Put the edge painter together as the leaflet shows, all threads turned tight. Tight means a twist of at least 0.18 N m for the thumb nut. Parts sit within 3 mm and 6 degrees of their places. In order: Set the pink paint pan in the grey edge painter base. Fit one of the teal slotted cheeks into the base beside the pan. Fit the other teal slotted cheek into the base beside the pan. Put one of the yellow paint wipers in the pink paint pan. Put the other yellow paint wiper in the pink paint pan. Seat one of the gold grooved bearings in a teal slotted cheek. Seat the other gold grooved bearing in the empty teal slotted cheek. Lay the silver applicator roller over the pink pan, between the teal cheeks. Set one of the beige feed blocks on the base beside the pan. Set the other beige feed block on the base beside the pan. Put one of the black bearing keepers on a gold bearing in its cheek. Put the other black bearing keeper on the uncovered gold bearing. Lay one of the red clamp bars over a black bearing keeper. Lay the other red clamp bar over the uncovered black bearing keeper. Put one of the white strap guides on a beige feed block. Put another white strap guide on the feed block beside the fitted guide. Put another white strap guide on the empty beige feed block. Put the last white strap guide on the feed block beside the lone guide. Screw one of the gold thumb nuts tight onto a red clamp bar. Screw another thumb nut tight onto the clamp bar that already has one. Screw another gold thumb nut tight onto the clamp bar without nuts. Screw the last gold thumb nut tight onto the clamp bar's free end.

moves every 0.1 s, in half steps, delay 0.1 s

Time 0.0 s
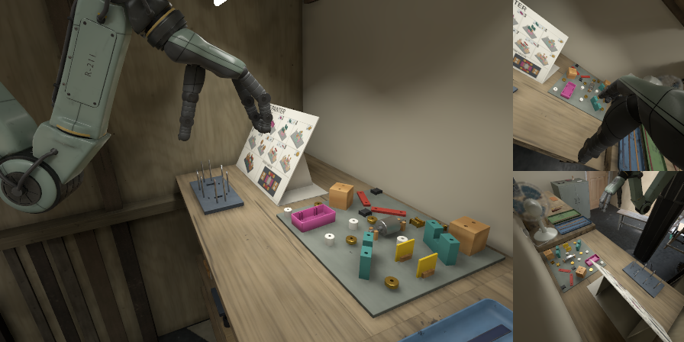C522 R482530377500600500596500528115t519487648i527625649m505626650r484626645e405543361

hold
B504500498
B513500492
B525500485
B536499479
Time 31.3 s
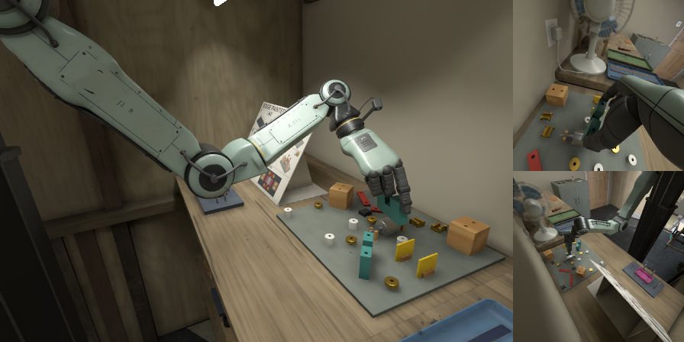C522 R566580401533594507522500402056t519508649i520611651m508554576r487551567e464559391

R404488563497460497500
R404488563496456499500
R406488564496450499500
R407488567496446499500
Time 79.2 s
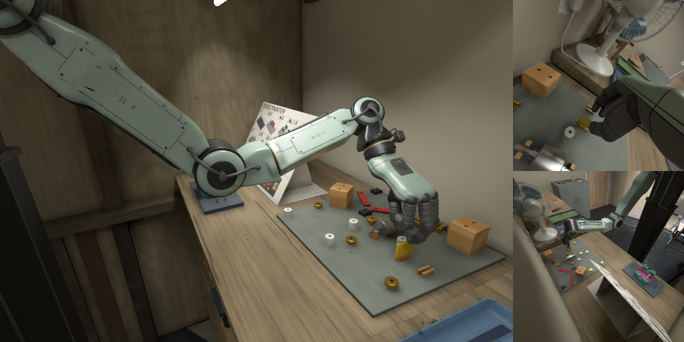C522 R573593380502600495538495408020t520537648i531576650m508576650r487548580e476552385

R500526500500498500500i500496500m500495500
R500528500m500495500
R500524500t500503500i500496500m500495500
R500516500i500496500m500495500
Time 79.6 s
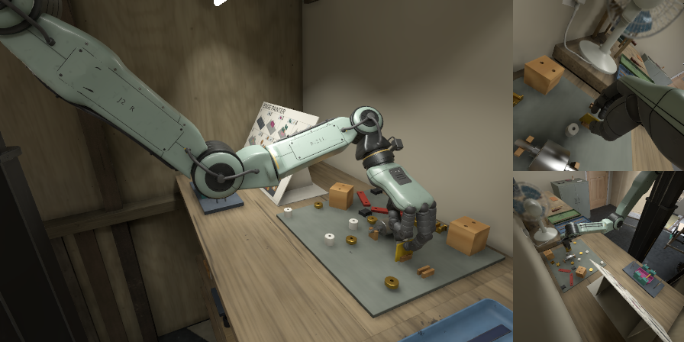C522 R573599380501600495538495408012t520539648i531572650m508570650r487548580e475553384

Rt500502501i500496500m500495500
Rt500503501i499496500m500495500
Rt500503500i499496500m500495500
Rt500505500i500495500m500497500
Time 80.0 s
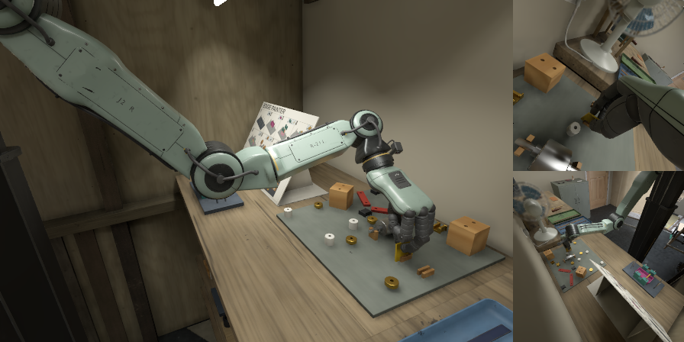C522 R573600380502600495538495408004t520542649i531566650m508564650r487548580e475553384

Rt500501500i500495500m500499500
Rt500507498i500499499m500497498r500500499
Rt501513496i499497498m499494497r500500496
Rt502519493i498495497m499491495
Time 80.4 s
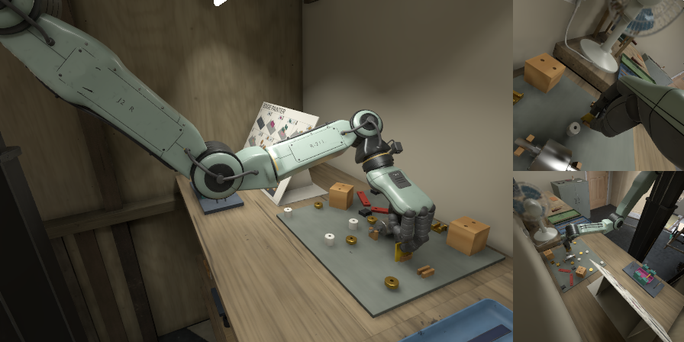C522 R573600380502600495538495408000t520544649i531564649m508563650r487548579e475553384

Rt502517494i498494497r500500496
Ri498492497m499490495r500500497
Rr500500497
Rr500500497
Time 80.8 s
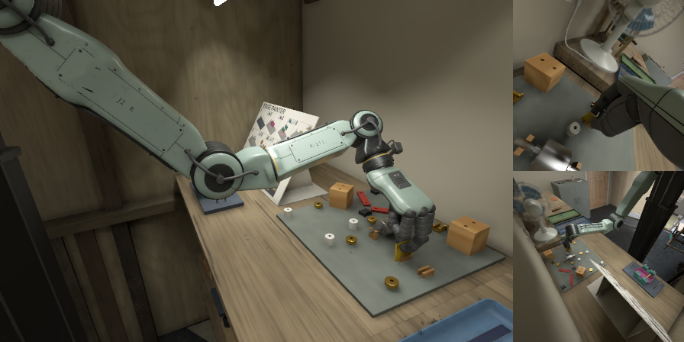C522 R573600380502600495539495408000t520546648i530564649m508563650r487548574e475553384

Ri499493497r500501497
hold
Rt501516494r500501497
R500498500
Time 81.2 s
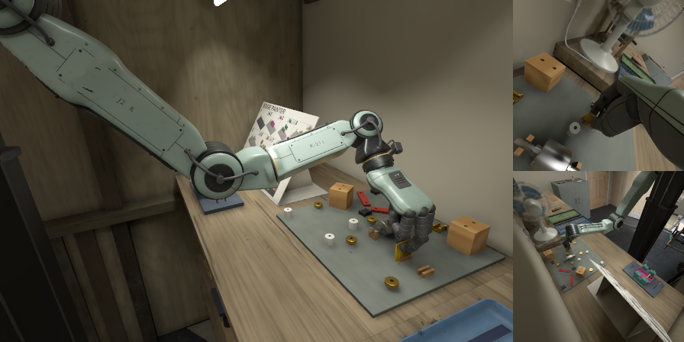C522 R573600380502600495539495408000t520546648i531564649m508563650r487549571e475553384

R500486500
R497472503500498500500r500501498
R482458515500486500500
R464454526500474500500
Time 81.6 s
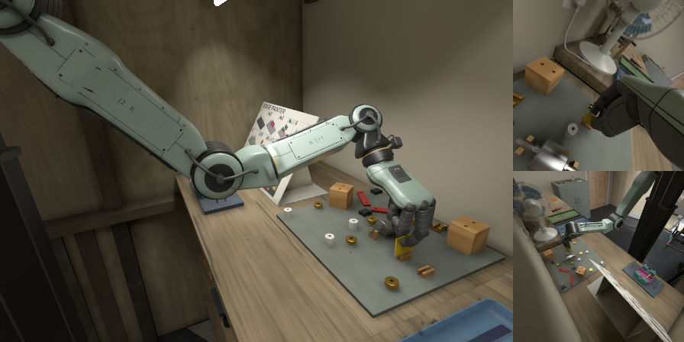C522 R572594381502600495543495410000t520545648i531564649m508563650r487550568e473555384

R450460538500464500500r500501499
R440470548500454500500
R432478554500448500500
R429482557500444500500
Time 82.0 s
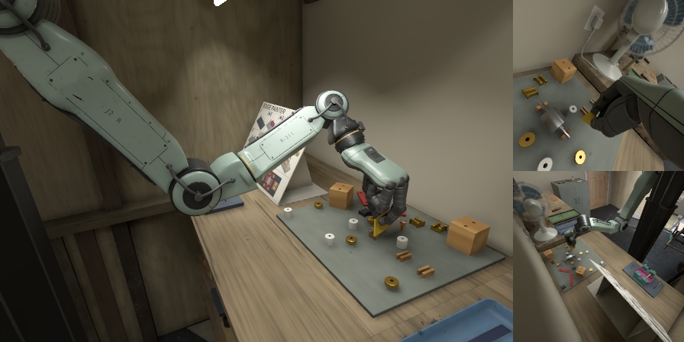C522 R559586391504600496570494429000t520545648i531564649m508563650r487551567e458564383

R426486560499442502500
R424488560499442502500
R426490560501444503500
R426490560501442503500
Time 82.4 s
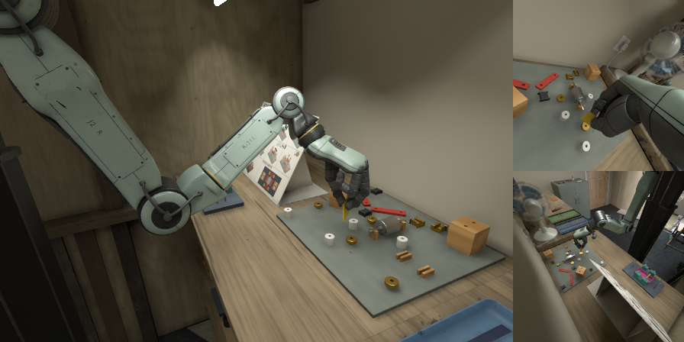C522 R543583404505600497593494465000t520545648i531564649m508562650r487551567e443571380

R427490558502442501500
R426490560502442501500
R426490560501442503500
R426490560501442503500
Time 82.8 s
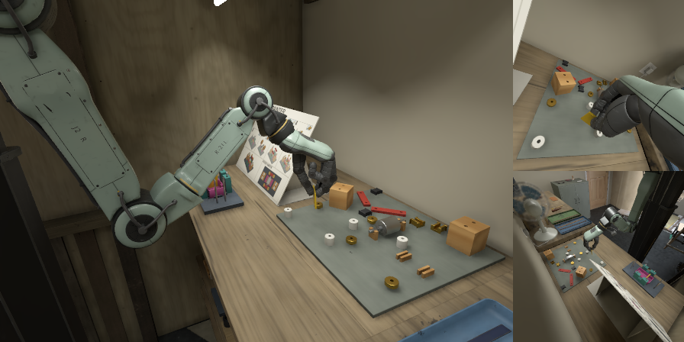C522 R526581418506600499599494508000t520545648i531564649m508562650r487551567e432574376

R426490560502442501500
R426490560502442501500
R427490558501442503500
R428490561501442503500
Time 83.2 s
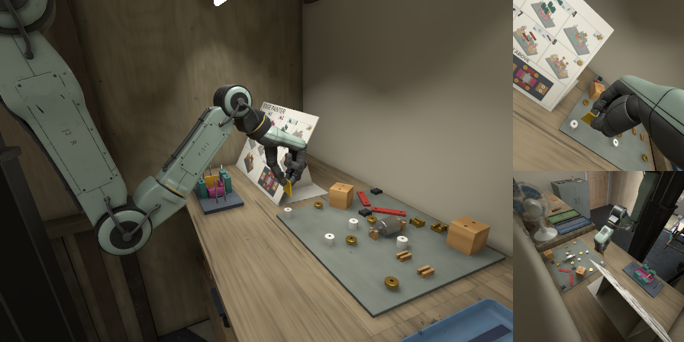C522 R510578431506600502586494550000t520545648i531564649m508562650r487551567e426576374

R428492561501442503500
R426490560501442503500
R426490560501442503500
R426490560503442503500
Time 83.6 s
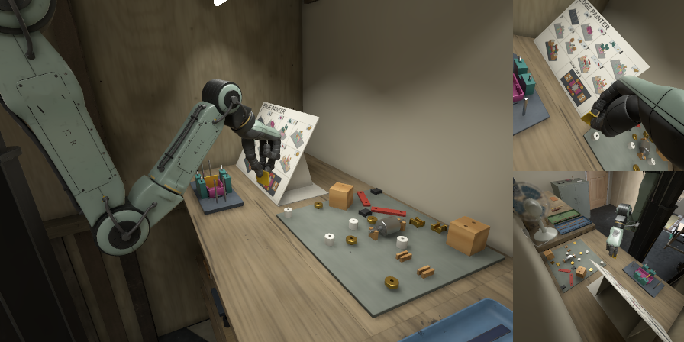C522 R496576442505600504561494579000t520545648i531564649m508562650r487551567e425576374

R426490560503442503500
R428490561501442503500
R428492561501442503500
R428494561501442503500
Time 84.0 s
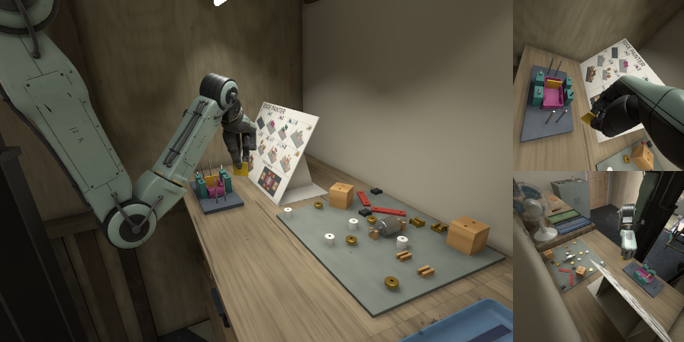C522 R477574457502600506517494598000t520545648i531564649m508562650r487551567e428575379

R428500561501442503500
R428508561501442503500
R434520554501448503500
R445534547501456503500
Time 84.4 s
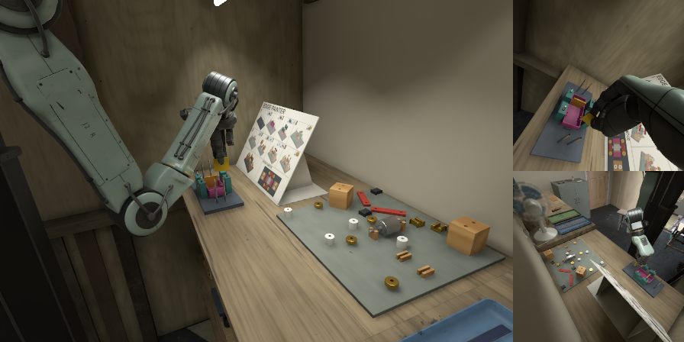C522 R462576470500600506475494597000t520545648i531564649m508562650r487551567e431573387

R462550532501470503500
R481558515501486503500
R492550504501494503500
R498534499
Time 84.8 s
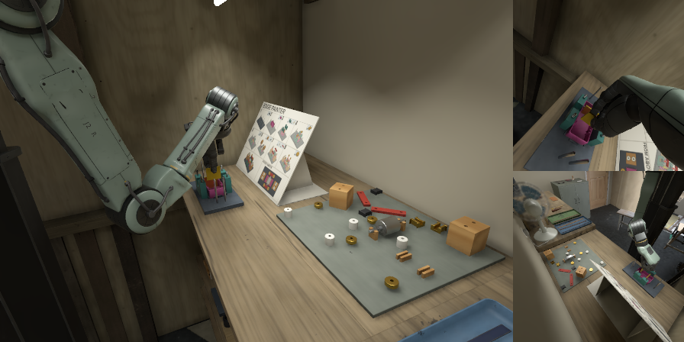C522 R456586474498600505461494592000t520545648i531564649m508562650r487551567e429573387

R500518500
hold
hold
hold
hold
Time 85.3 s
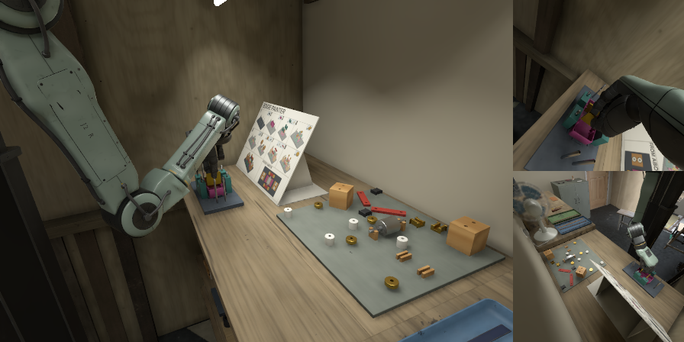C522 R456589474497600506461493592000t520545648i531564649m508562650r487551567e428574385

hold
hold
R500500500496500499500
R500500500492500499500
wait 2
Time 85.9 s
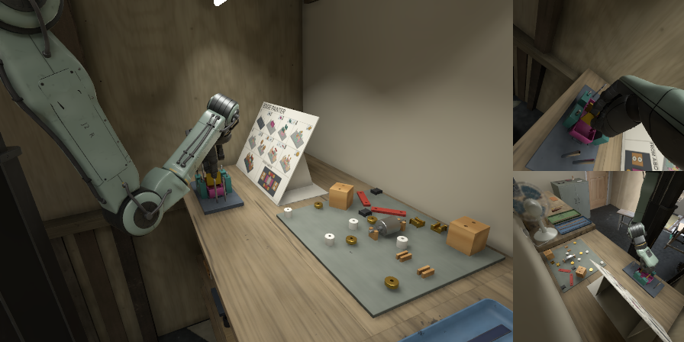C522 R456590474498600502461497592000t520545648i531564649m508562650r487551567e428573386

hold
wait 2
Ri498493498m499489495
R500502500
R500504500500498500500
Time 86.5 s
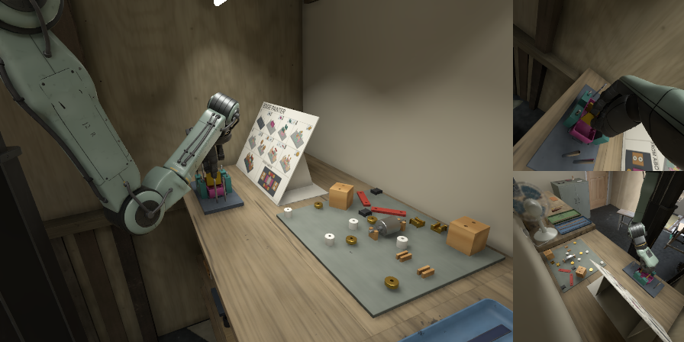C522 R456590474498600502461497592000t520545648i530564650m507562650r487551567e428573386

R500506500
R500506500
R500508500
R500508500
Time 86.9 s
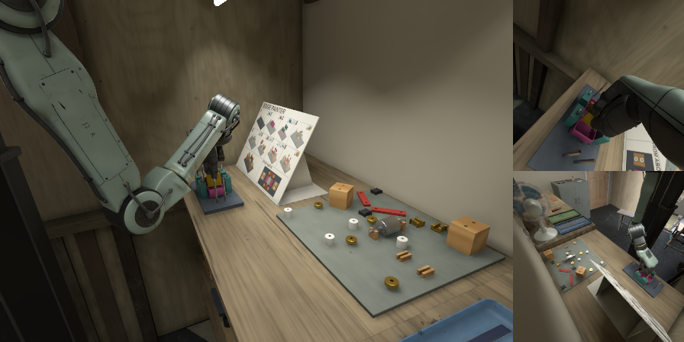C522 R456591474498600502460497592000t520545648i530564650m507561650r487551567e428573386

R501512498
R501514498
R502500501
hold
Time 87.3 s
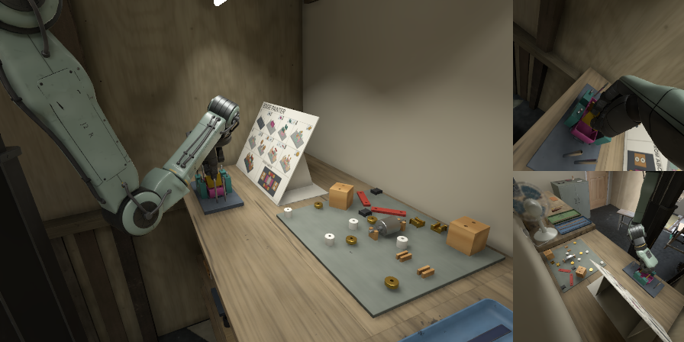C522 R456591474498600503460497591000t520545648i530564650m507561649r487551567e428573386

hold
hold
hold
Rt500516495i499492497m500491495
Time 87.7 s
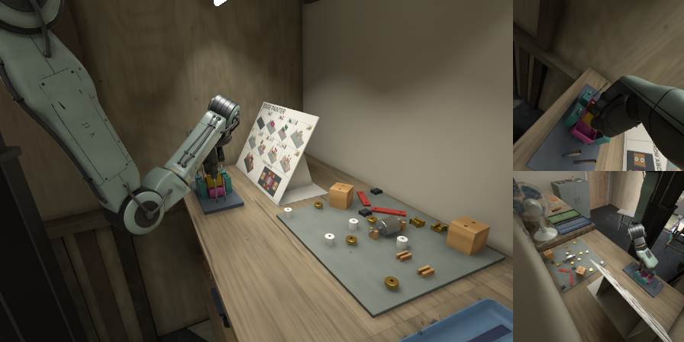C522 R456591474498600502460497591000t520545648i530564650m507561650r487551567e428573386

R500500500
R501496498
R501492498
R501492498500502500500
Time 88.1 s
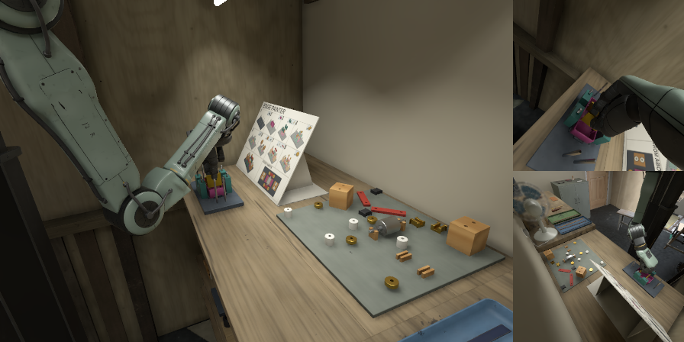C522 R456591474498600502460497592000t520545648i531564650m508562650r487551567e428573386

R500492500
hold
hold
hold
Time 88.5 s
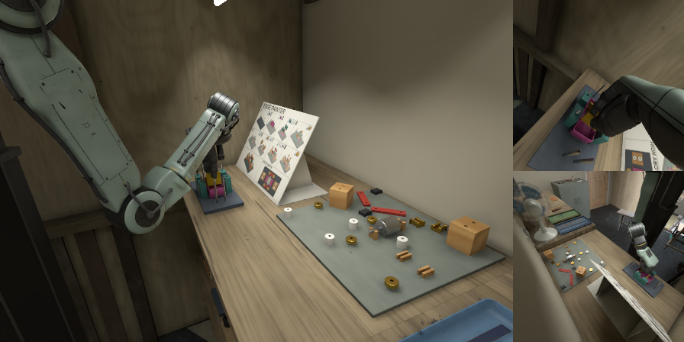C522 R456589474498600502461497592000t520545649i531564650m508562650r487551567e428573386

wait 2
R500500500500498500500
R500500500503490505500
R502502501505484510500
R502506501504488508500
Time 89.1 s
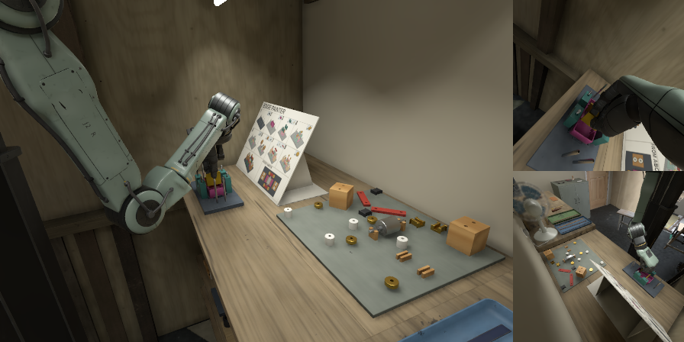C522 R456589474495600504456495590000t520545649i531564650m508562650r487551567e430573387

R500510500
R500510500
R501508498
R501508498
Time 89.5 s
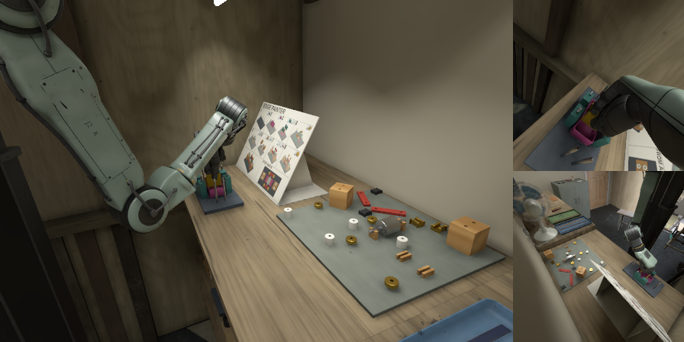C522 R456591474493600504453493588000t520545649i531564650m508562650r487551567e430573387

R500510500
R500510500
R500508500
R500508500
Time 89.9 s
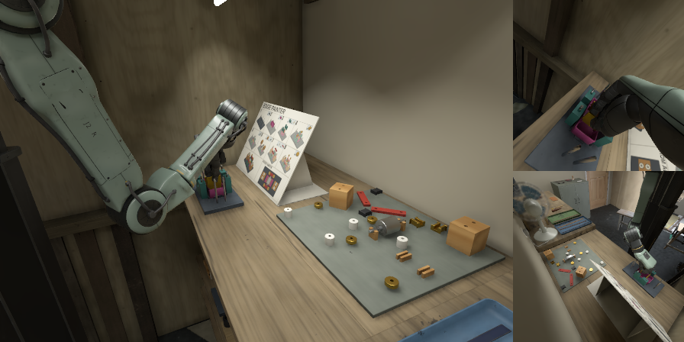C522 R456593474493600504453493588000t520545649i531564650m508562650r487551567e430573386

R500510500
R500510500
R500508500
R500508500
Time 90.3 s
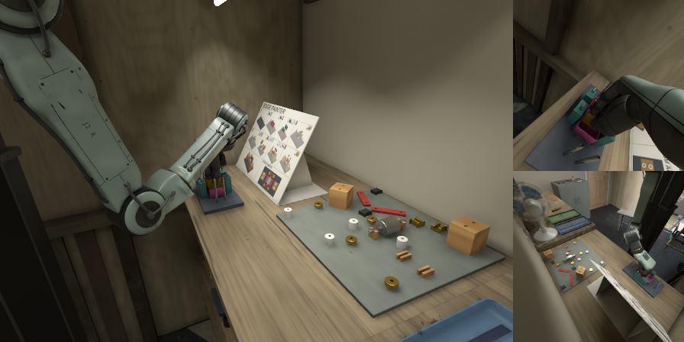C522 R456595474493600504453493588000t520545649i531564650m508562650r487551567e429573386

R500508500
hold
R500502500
hold
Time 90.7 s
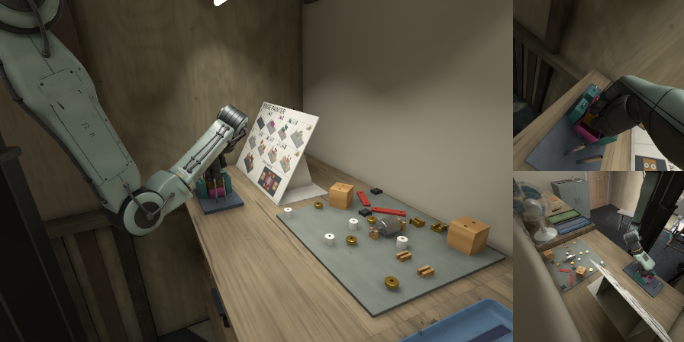C522 R456597474493600504453493588000t520545649i531564650m508562650r487551567e429573385

hold
Rt499511497i499495498m499494497
Rt500503499i500499499m500498499
R500502500t500499500i500501500m500501500
hold
Rt500499500i500501500m500501500
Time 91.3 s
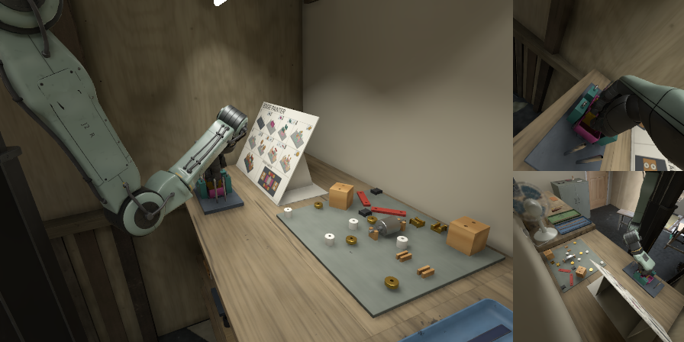C522 R456597474493600504453493588002t520543649i531565650m508563650r487551567e429573385

Ri500501500m500501500
R500498500t500497500i500504500m500503500
R500496500t500494500i500506500m500508500r500498504
R500488500m500509500r500497507
R500480500t499498500m500506500r500498509
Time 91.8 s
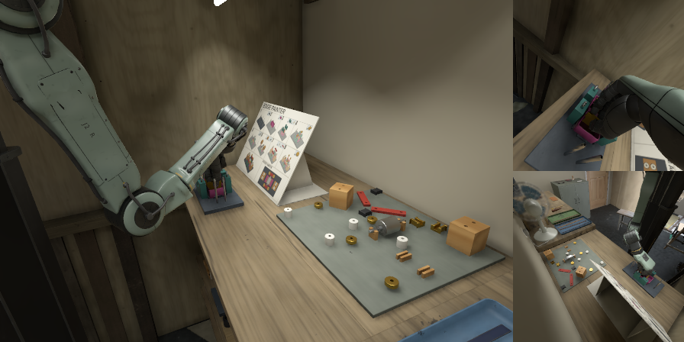C522 R456597474493600504453493588012t520539649i531570650m509569650r487550569e429573385

R500464500t499501500r500499507
R500450500t500502500i500501500r500500505
R500450500t500502500r500500503
R498458499r500500502
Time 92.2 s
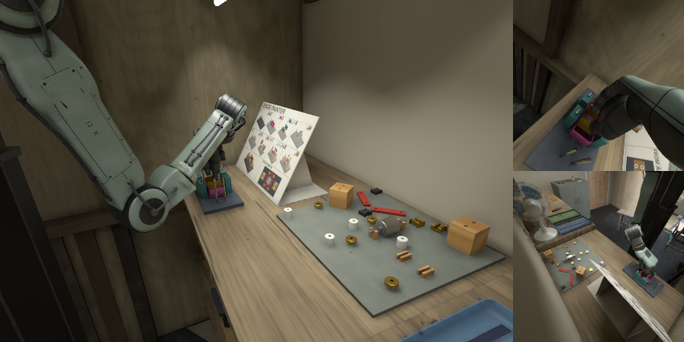C522 R456587474493600505453493588014t520539649i531573650m509573650r487548578e431572388

R500470500
R500482500
R500492500
hold
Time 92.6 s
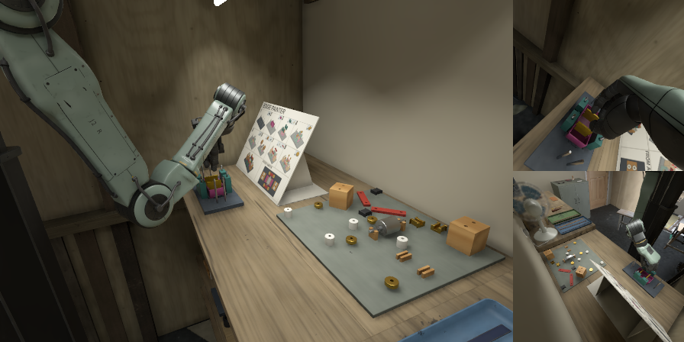C522 R456582474493600505453493588014t520540649i531573650m509573650r487548579e433571390

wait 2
Rt500494501i500508502m499496497
Rt499479503i498525504m498484482
Rt500464502i496537502m499479461
Rt501459498i493539497m500487452
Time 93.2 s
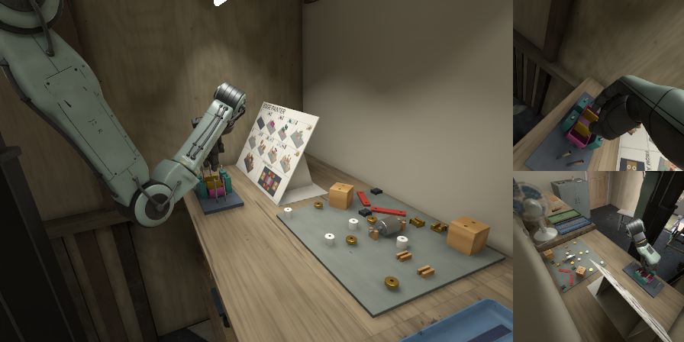C522 R456582474493600504453493588023t519532650i531583652m507566644r487548579e433571390

Rt501467496i494528495m501498462
Rt500481496i493515496m501501480
Ri495505498
hold
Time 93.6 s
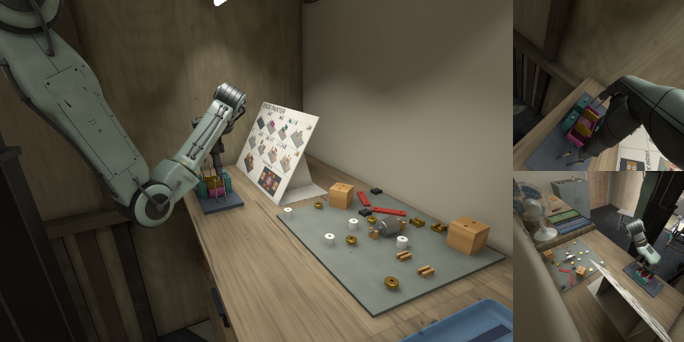C522 R456582474493600504453493588082t520488648i522625649m508553591r487548579e433571390

R501498498t500506501i499499500m500500499
R503488499t500510501i499496501
R508476496t500512501i500492502
R530472485501502496500t500511500i500490501
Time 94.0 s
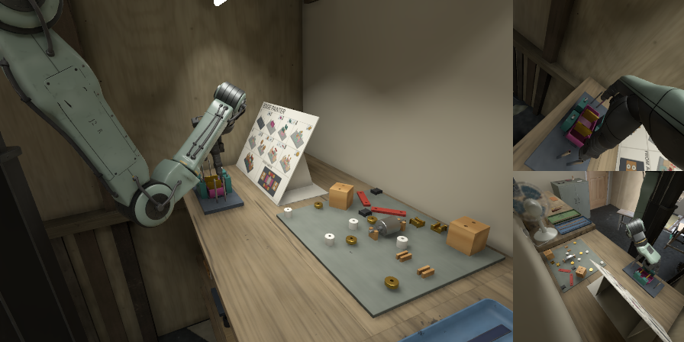C522 R457580474493600505453493588073t520495649i519622649m508552590r487548579e434571391

R555476472501502492500t500510500i500489500
R579488458501502490500t500510500i500490500
R594498449504504489500t500511500i500490500
R598506443504504487500t500511500i500490500
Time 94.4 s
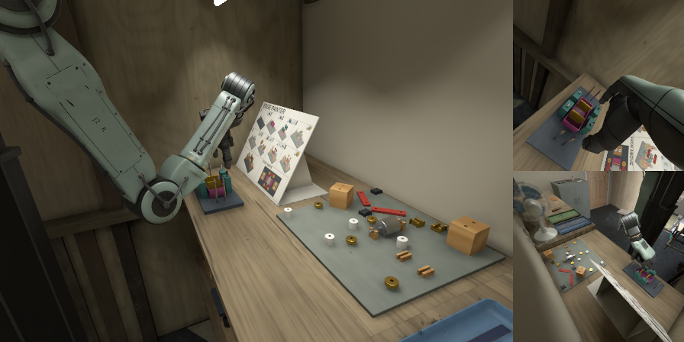C522 R468576468498600506454494589055t520507649i520609650m508552590r487548579e438570391

R597510441502504486500t500511500i500490500
R597514439500504485500t500510500i500490500
R597514439501504484500t500509500i500489500
R596514438503504484500t500498500i500499500
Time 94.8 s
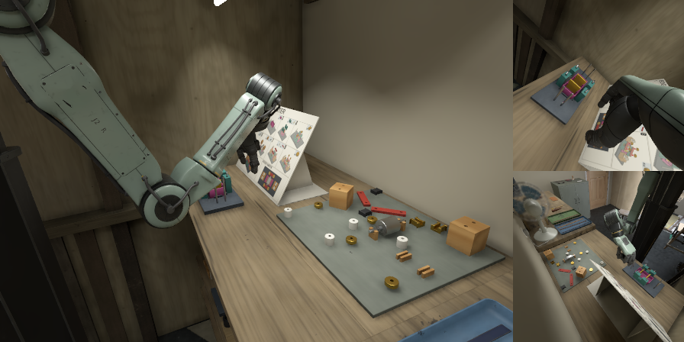C522 R493578454509599509457496590033t520521649i520595650m508552590r487548579e446569385

R596514438502504486500t500503499i500494499m500500498r500500499
R596514437500504485500t500499500i500498500m500500499r500500501
R594516436500504485500t500503500i500495500m500500501
R596516438501506484500i500498500m500500501r500500501
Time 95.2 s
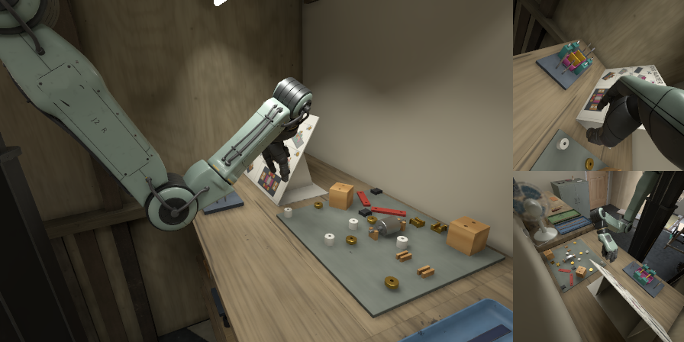C522 R512581442518598511459498591029t520523648i520590650m508552588r487548579e451568381

R596514438501506484500t501510499i501491499m500500498r500500497
R597514439500504485500t500502500i500498500m500501500r500500499
R599514442500504485500t500504499i500496499m500500499
R601514448503504484500t499496501i499503501m500500502r500500502
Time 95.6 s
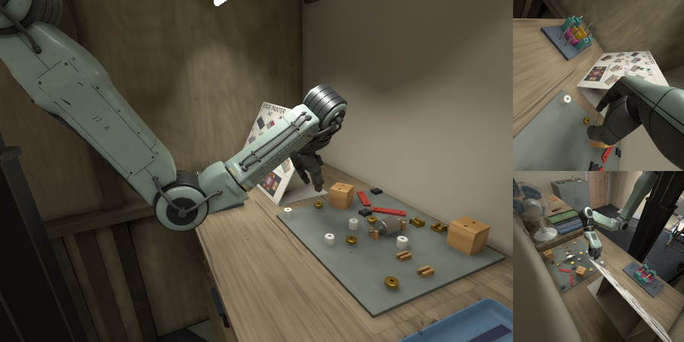C522 R537585426530595512462500593021t520529648i520585650m508553588r487548578e461564375

R603516454503504484500r500500501
R606516459501506484500
R608514464501506484500t500499500
R610516472501504484500
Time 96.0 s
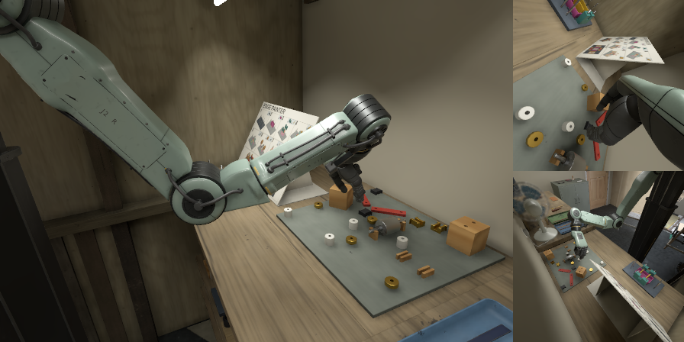C522 R557588417539591513465502594025t519525649i520587650m508552590r487548580e469559372

R607518480500504485500
R597520487500504487500
R586520494500504487500
R573524496500504487500
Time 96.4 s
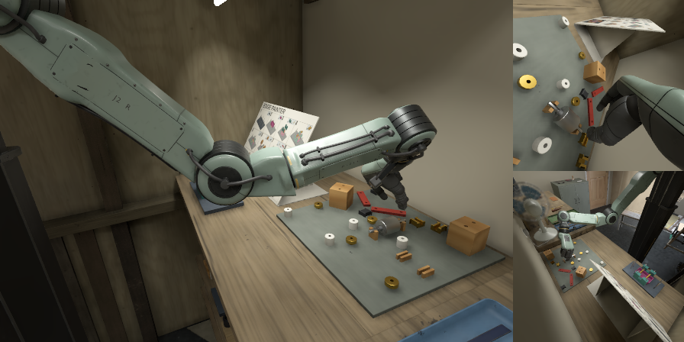C522 R583592412548587512468504595026t519525649i520587650m508552590r487548580e486545371

R557530499501502490500
R544534501500502494500
R525530502
R506522502
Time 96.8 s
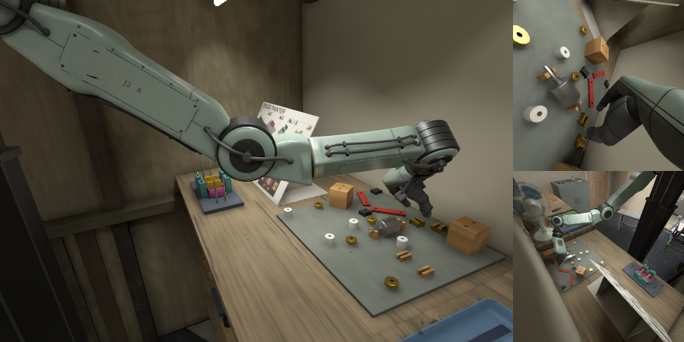C522 R594598411552584512470506595026t519525649i520587650m508552590r487548580e493537371

R497510501501500498500
hold
hold
hold
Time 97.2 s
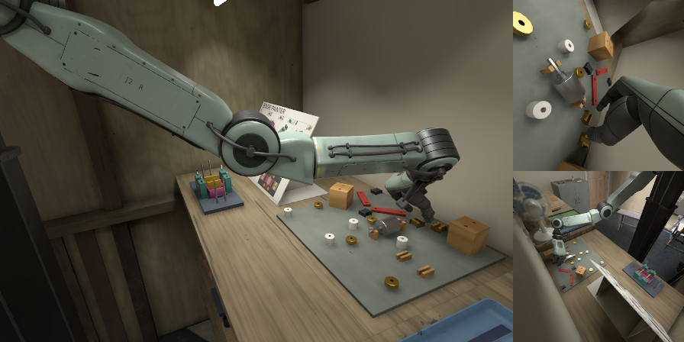C522 R595600411553584512470506595026t519525649i520587650m508552590r487548580e493536371

hold
hold
R501506504t500502500i500497500
R504514506500498500500t500505500i500494500
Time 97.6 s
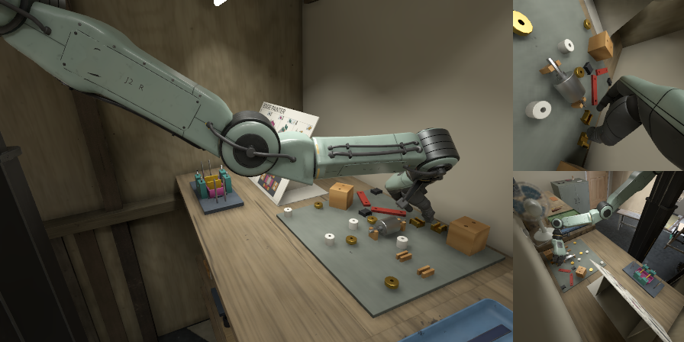C522 R595601412553584512470506595025t519525649i520587650m508552590r487548580e493536371

R503522505t500506500i501493500
R501524503t500505500i501493500
R500520500t500505500i501493500
R500510500t500505500i501493500
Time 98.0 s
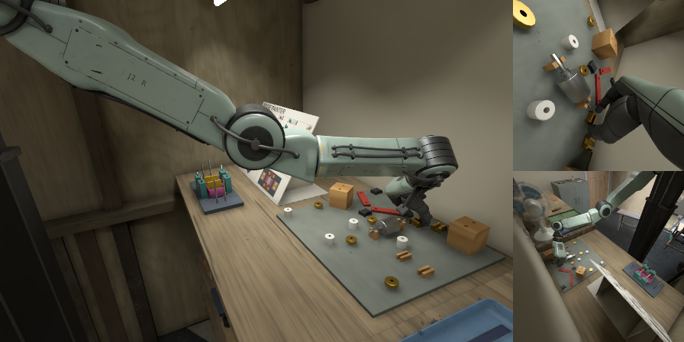C522 R596606412553584512469506595015t520531649i521579651m508552590r487548580e496533371

R498506499t500505500i501493500
Rt500500499i501493500
Rt500505499i501493498m500500499
Rt501514496i502485495m500500497r500500497
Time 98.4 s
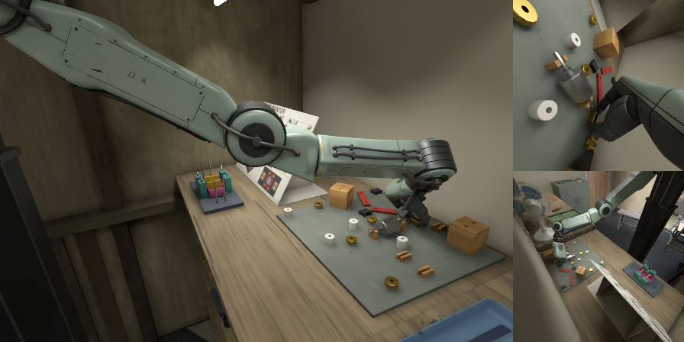C522 R596606413554583513469506595011t520533649i521575652m508552590r487548580e496533371

R501506498t502523493i504478491m500499496r500500496
Rt502524492i504478491m500500496
Ri504478492m500500496r500500496
Rm500500496
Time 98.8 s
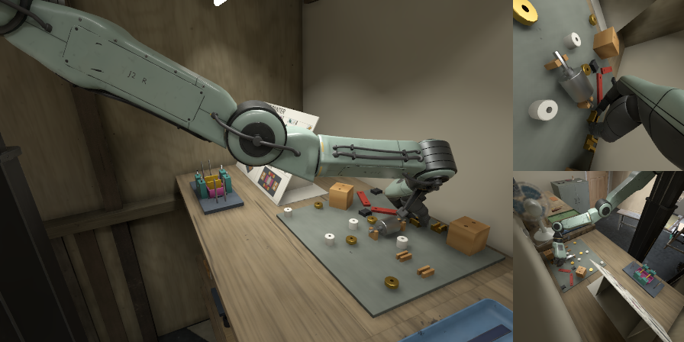C522 R596606413554584513469506595007t519536648i521573650m508552585r487548576e496532371

Rt503522493m500500496r500500497
Rm500500496r500501497
hold
R498496499i503477491m500500496r500501497e500490500
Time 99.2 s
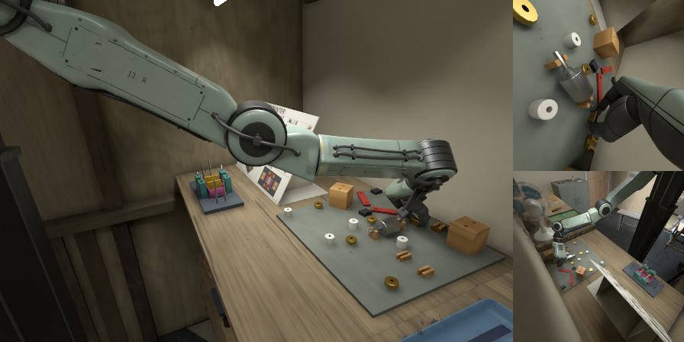C522 R596606413554584512469506595007t519537648i522573650m508553580r487549572e496532371

R498478499e500472500
R500460500t503519495i503480493m500501497r500501497e500460500
R498456499t503512497i502487496m500501498e500458500
R498464499t503510498i502490497m500501498r500501498e500460500
